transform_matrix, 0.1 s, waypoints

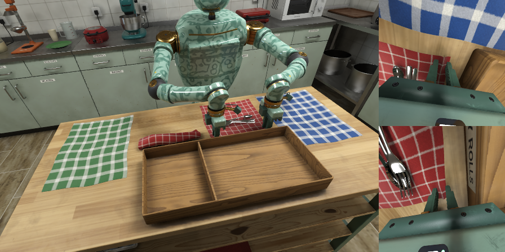R 573 -111 13, 0 1 -100, 100 -2 0, 19. L 580 123 13, 0 -1 -100, 100 -3 0, 19. Base. Camera 1196 -319 606, -77 11 -63, 20 98 -6
right matrix: 0.023 1.000 0.002 0.573 1.000 -0.023 0.011 -0.111 0.011 0.002 -1.000 0.013; gripper: 0.019
left matrix: 0.029 1.000 0.002 0.580 1.000 -0.029 -0.009 0.123 -0.009 0.003 -1.000 0.013; gripper: 0.019
base: 0.000 0.000 0.000

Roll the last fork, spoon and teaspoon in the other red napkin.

right matrix: 0.022 1.000 -0.006 0.572 1.000 -0.022 0.012 -0.111 0.012 -0.007 -1.000 0.011; gripper: 0.014
left matrix: 0.029 1.000 -0.002 0.579 1.000 -0.029 -0.003 0.124 -0.003 -0.002 -1.000 0.009; gripper: 0.014
